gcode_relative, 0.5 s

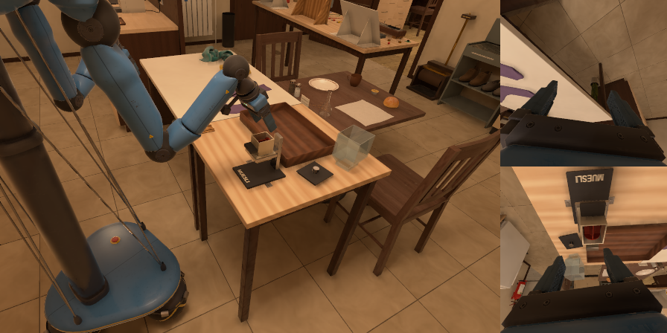R 473 -421 1047, 46 -19 -87, 26 96 -7, 72. L 451 383 980, 38 17 -91, -41 91 0, 94. Base. Camera -235 -927 1555, 61 48 -63, 65 -76 6

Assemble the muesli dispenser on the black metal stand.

M100 (base) -13.4 -114.4 8.9
